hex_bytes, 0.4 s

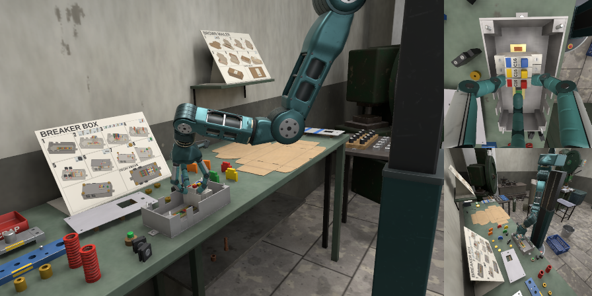R -120 358 844, 2 100 3, 34 2 -94, 38, tips 0 -31 152, 28 16 151, -16 9 148. Base. Camera 433, -1 27 96, 100 6 0

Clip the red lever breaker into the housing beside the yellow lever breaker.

808803824800800800D82800800800800800800800800800800800800
